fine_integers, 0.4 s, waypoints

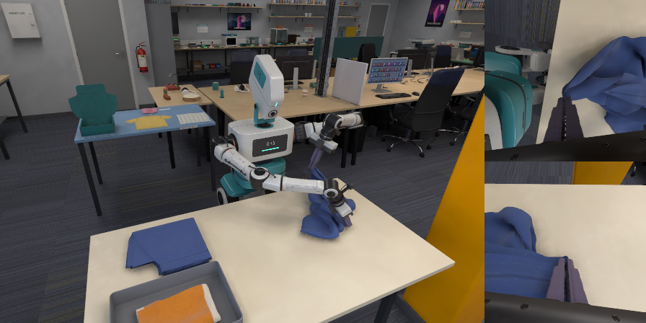R 555 196 779, 5 52 -85, 98 -18 -5, 5. L 276 175 946, -14 -24 -96, 92 33 -22, 3. Base. Camera 1289 -700 1635, -80 38 -46, 42 91 1
55498,19592,77902,-20877,-17130,-5365,456,27551,17537,94631,17599,25461,-4375,298,0,0,0

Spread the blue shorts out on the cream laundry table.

55473,19410,77821,-20910,-17150,-5326,639,27593,17540,94644,17604,25478,-4408,0,-3,-3,-3
